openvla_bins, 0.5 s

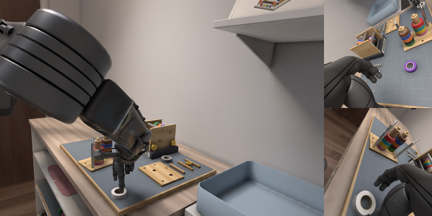R -123 216 620, -6 98 20, -34 -20 92, 53, tips 13 6 105, 20 72 106, 6 72 105, -9 34 55, -18 33 50. L -369 -11 1027, -6 98 20, -96 -11 25, 53, tips 12 -6 104, 20 -72 105, 6 -72 105, -8 -34 56, -18 -33 50. Base. Camera 401, 6 -98 -20

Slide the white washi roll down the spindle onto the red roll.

127 138 131 128 129 128 167 128 128 128 128 128 128 128 128 128 128 128 128 128 128 128 128 128 128 128 128 128 166 128 128 128 128 128 128 128 128 128 128 128 128 128 128 128 128 128 128
